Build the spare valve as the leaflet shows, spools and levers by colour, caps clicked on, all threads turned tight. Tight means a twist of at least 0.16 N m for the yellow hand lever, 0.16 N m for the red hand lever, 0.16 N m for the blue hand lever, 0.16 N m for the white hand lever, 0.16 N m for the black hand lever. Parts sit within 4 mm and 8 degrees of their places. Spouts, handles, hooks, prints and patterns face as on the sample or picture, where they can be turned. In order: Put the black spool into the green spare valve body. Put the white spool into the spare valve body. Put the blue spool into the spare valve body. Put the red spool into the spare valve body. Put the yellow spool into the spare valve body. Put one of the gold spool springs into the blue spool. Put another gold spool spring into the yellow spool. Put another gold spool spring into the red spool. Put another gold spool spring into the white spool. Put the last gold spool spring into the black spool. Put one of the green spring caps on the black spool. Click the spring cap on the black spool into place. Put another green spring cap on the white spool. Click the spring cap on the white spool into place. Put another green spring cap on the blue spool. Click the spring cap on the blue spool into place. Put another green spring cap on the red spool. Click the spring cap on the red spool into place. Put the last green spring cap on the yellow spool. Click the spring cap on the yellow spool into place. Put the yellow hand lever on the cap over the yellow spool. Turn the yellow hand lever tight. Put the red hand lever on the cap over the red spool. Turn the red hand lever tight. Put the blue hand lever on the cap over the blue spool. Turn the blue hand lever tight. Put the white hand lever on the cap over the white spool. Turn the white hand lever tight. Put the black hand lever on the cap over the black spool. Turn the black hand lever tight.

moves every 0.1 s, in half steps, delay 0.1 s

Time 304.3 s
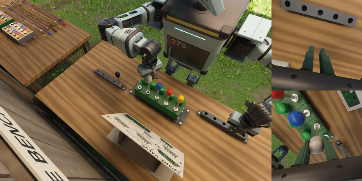C558 R512665368500600500413500451030e459624422 L613686303500600500580500441014e684630330

hold
hold
R500504502
R498510502500500498500
R498514502
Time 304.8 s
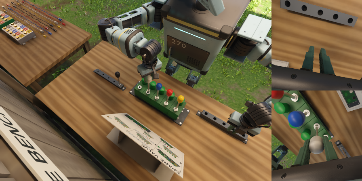C558 R512665368500600500413500451030e459624422 L613686303500600500580500441014e684630330

R500514502
R500512500
R500512500
hold
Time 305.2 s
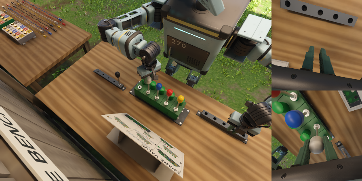C558 R512669368501600500413500451030e458626422 L613686303500600500580500441014e684630330

R496504500500508500500
R498504500502546500500
R498504500502586502500
R498504500504606502500e500492500
